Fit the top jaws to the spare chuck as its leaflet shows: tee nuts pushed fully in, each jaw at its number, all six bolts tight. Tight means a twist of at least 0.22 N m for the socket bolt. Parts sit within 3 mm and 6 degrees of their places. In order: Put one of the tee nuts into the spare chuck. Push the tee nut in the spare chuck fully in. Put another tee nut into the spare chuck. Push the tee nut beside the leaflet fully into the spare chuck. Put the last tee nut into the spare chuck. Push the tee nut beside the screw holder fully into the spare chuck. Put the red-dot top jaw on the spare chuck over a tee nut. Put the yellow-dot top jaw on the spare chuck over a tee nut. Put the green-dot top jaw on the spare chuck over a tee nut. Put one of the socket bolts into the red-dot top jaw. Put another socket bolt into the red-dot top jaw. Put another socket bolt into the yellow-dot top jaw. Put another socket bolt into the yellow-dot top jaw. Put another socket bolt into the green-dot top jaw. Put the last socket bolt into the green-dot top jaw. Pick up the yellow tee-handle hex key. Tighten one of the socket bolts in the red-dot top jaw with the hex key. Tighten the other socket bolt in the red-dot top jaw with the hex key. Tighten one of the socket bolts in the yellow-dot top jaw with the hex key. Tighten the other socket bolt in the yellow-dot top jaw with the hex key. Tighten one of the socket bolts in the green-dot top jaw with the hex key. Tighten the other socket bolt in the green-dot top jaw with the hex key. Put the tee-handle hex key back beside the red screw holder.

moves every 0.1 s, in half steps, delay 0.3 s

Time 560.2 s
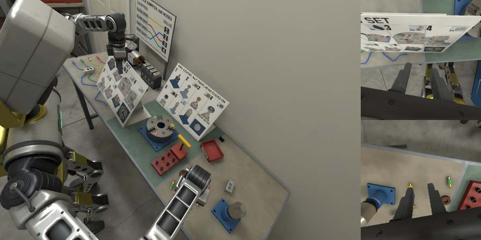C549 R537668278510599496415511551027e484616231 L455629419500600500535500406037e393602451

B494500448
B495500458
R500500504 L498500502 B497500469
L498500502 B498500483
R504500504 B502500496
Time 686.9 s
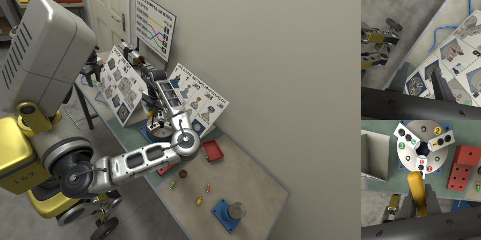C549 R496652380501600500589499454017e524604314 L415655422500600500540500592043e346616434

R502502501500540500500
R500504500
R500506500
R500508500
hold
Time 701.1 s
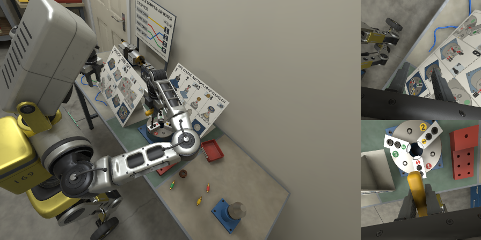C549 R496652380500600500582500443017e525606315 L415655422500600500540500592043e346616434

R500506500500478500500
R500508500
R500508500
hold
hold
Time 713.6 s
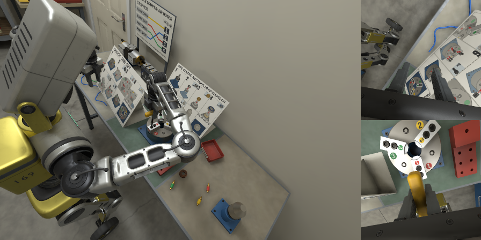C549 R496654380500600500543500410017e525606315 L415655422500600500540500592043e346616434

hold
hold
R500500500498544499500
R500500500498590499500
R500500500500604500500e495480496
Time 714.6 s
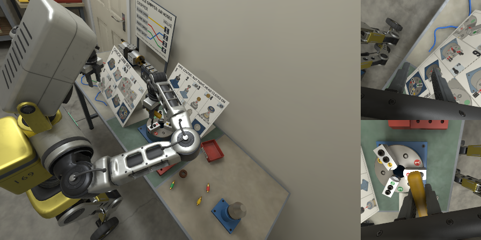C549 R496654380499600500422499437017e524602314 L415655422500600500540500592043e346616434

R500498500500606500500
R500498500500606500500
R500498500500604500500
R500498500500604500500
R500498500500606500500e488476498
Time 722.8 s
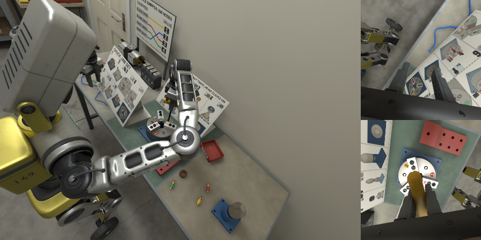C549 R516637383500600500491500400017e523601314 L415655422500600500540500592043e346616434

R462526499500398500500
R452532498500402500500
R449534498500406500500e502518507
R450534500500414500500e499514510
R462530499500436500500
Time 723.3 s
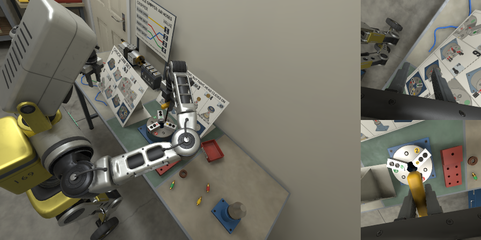C549 R510642384500600500579500439017e524606316 L415655422500600500540500592043e346616434

R477524499500460500500
R490512499499480502500
R497504500
R500500500500500500500
hold
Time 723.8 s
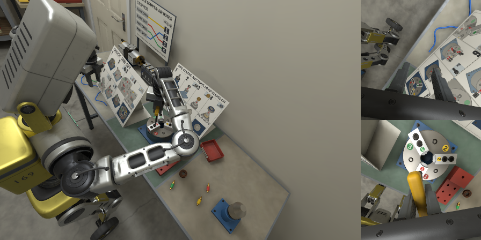C549 R500650384500600500600500496017e525610317 L415655422500600500540500592043e346616434

hold
R500504500
R500508500
R500510500
R500508500
hold
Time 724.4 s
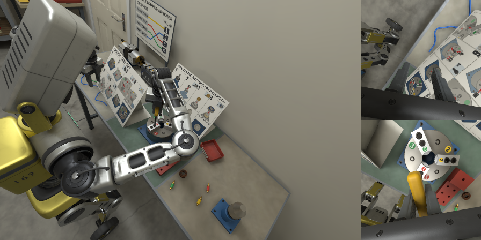C549 R499651384500600500600500497017e525610317 L415655422500600500540500592043e346616434

hold
R500500500
hold
R500500500500510500500
R500500500500550500500
R500498500501592498500
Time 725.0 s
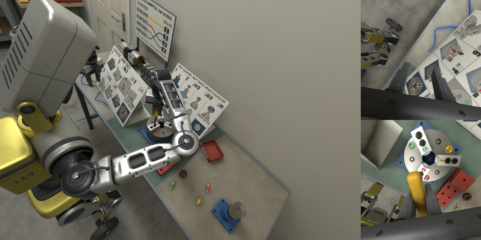C549 R500653384500600500600500496017e525611317 L415655422500600500540500592043e346616434

R500498500501612498500
R500500500502616501500e498484496
R500500500502616501500
R500500500500616500500
R500500500500616500500
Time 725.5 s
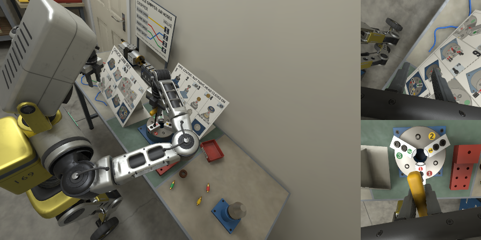C549 R500653384500600500557500418017e525608317 L415655422500600500540500592043e346616434

R500500500501616498500
R500500500501616498500e495482496
R500500500500616500500
R500500500500616500500
R500500500500616500500
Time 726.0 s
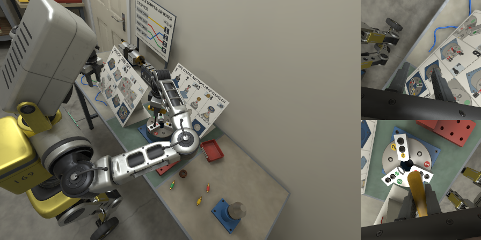C549 R499653383500600500462500408017e524605316 L415655422500600500540500592043e346616434

R500500500500616500500e494480498
R500500500500616500500
R500500500500616500500
R500500500500616500500
R500500500500616500500
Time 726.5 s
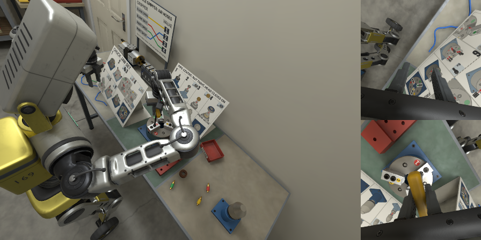C549 R500653383500600500400500505017e523600315 L415655422500600500540500592043e346616434

R500500500500616500500e491476498
R499500502500616500500
R499500502500616500500
R500500500500616500500
R500500500500614500500
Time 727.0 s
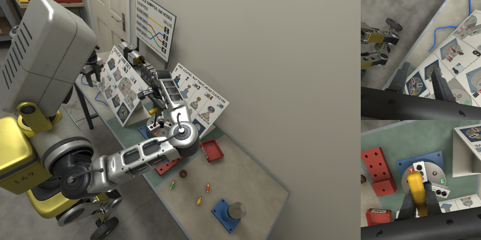C549 R500653383500600500460500592017e521595315 L415655422500600500540500592043e346616434

R500500500500614500500e486474498
R500498500500606500500
R500490500
R499484502500494500500
R499486502500438500500
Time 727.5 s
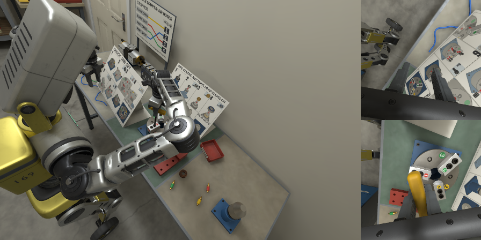C549 R500653383500600500553500585017e518589314 L415655422500600500540500592043e346616434

R500496500500402500500
R501500498500390500500
R501500498500388500500
R500500500500388500500e509518502
R500500500500388500500
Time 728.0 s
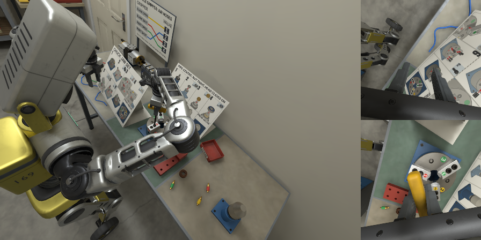C549 R499651384500600500497500600017e519592314 L415655422500600500540500592043e346616434

R500500500500386500500
R500502500500386500500
R500500500500388500500
R500500500500388500500e504512501
R500500500500386500500
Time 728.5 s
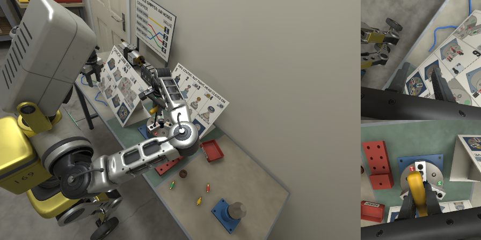C549 R499651384500600500406500534017e522598315 L415655422500600500540500592043e346616434

R498500499500386500500
R500500500500386500500
R500500500500386500500
R500500500500386500500e503512503
R500500500500386500500
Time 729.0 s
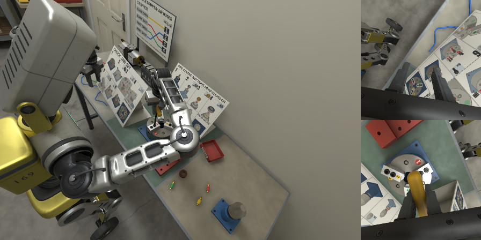C549 R499651383500600500419500441017e523603316 L415655422500600500540500592043e346616434

R500500500500388500500
R500500500500388500500
R500500500498386499500
R500500500498386499500e500506503
R500500500500386500500
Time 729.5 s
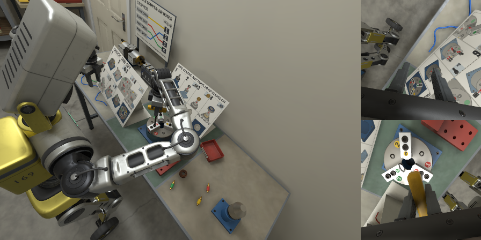C549 R500651383500600500515500401017e524607316 L415655422500600500540500592043e346616434

R500498500500386500500
R500500500500386500500
R499500502500394500500
R500502500498436499500
R500506500498478499500
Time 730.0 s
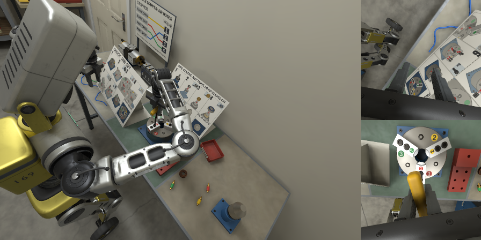C549 R500651383500600500595500468017e525610317 L415655422500600500540500592043e346616434

R500508500
R500508500
R500506500
hold
hold
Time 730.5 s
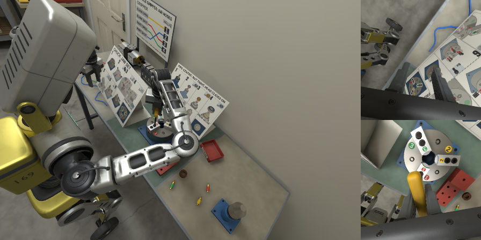C549 R499653384500600500600500497017e525612318 L415655422500600500540500592043e346616434

R500500500502550501500e500492497
R500500500502598501500
R500498500501614498500
R500498500501616498500
R500498500500616500500e498484496
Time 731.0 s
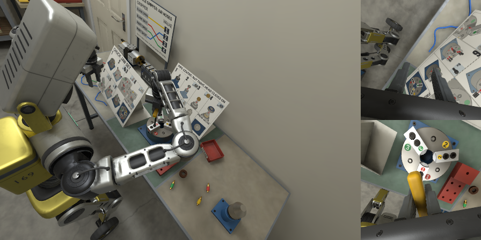C549 R500653383500600500587500451017e525611317 L415655422500600500540500592043e346616434

R502498501502616501500
R500498500500616500500
R500498500500616500500
R500498500501616498500e497482495
R500498500501616498500
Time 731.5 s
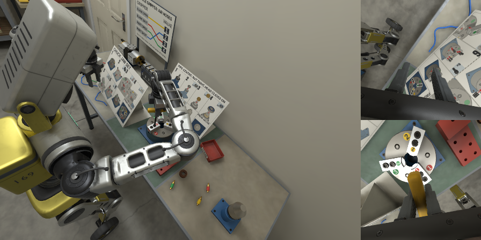C549 R500653383500600500505500400017e525608317 L415655422500600500540500592043e346616434

R500498500500616500500
R500498500500616500500
R499500502500616500500e494480498
R499500502500616500500
R500500500500616500500
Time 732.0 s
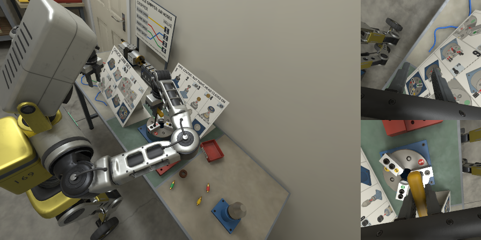C549 R500653383500600500408500461017e524604316 L415655422500600500540500592043e346616434

R500498500500616500500
R500498500500616500500
R500498500500616500500e491476498
R500498500500616500500
R499500502500616500500
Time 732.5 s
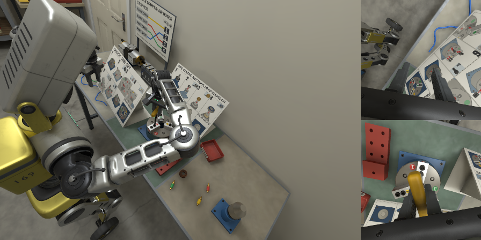C549 R500653384500600500418500557017e522599315 L415655422500600500540500592043e346616434

R499498502500616500500
R499498502500616500500
R500498500502616501500
R500498500503606500500
R499490502
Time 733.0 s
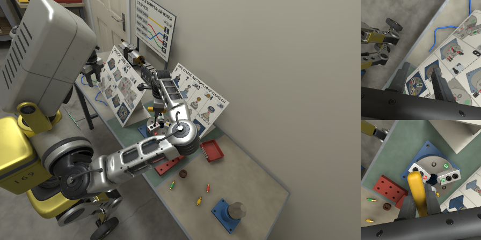C549 R500653384500600500515500599017e520594315 L415655422500600500540500592043e346616434

R499484502500492500500e494490500
R499488502500438500500
R501496498500404500500
R501500498500390500500
R500500500500388500500
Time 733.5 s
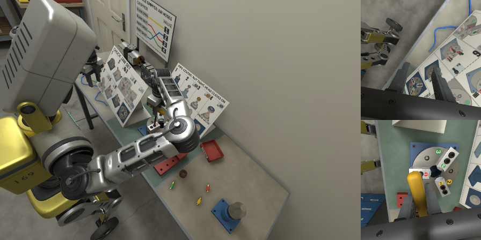C549 R499651384500600500539500592017e519591314 L415655422500600500540500592043e346616434

R500500500500386500500
R500500500500386500500
R500500500500388500500e505514504
R500500500500388500500
R498500499500386500500
